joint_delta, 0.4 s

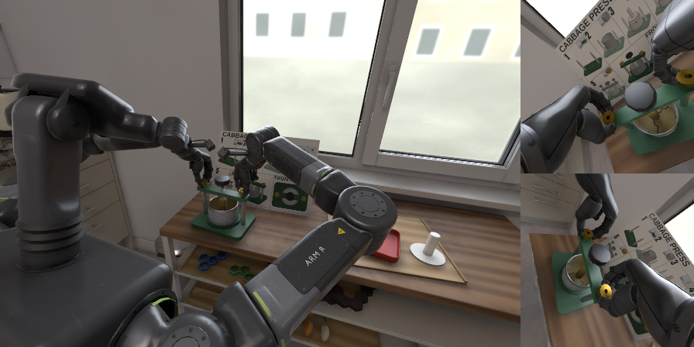R joints 121 33 -86 93 94 -66 17, 584 -47 157, -1 0 -100, 69 72 -1, 20, tips 16 30 124, 23 66 125, 5 64 125, -9 40 61, -21 40 55. L joints 127 34 -91 103 74 -85 73, 585 110 156, 0 0 -100, -100 -8 0, 20, tips 15 -29 124, 24 -64 125, 7 -65 125, -9 -40 60, -21 -40 54. Torso joints 114. Base. Camera -25 -341 539, 84 33 -43, 38 -93 3

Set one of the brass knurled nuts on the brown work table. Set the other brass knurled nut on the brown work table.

R421457605357667400048486t499512497i500493498m501493497r499501497l500501497 L531389451418526322814486t502487497i498504499m499507498r499499498l500499498 B500500500
